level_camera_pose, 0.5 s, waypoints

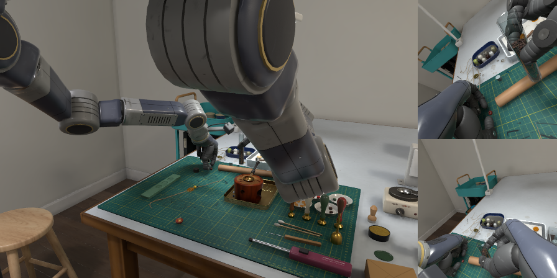R 105 291 909, -69 67 26, 35 0 94, 3, tips 15 35 124, 16 61 125, 7 45 63, -10 44 56, -22 42 51. L 4 392 955, 0 100 -1, -32 -1 -95, 8, tips 18 -31 106, 18 -64 108, 6 -43 74, -10 -40 66, -22 -39 60. Camera 401, 0 29 96, 100 0 0
R526573477431567526535500594003t500500500i500500500m500500500r500500500l500500500 L501598489500600499468499405008t500500500i500500500m500500500r500500500l500500500

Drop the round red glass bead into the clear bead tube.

R526573477431567526535500594000t501510497i501490497r500499500l501499500 L501601489500600500468499405008t500500499
